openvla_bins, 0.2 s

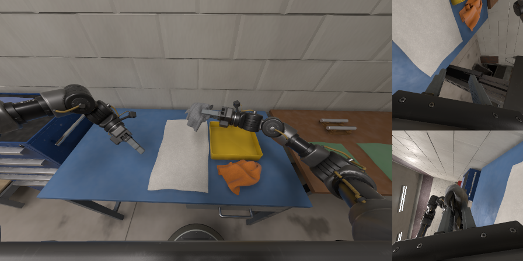R 39 -80 599, -96 -21 19, 14 26 96, 17. L -230 82 546, 66 72 23, 39 -6 -92, 50. Base. Head 0 48. Camera 1516, 0 -67 -74

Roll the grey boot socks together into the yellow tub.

156 126 145 91 134 148 23 130 145 133 151 130 157 115 128 128 128 128 128
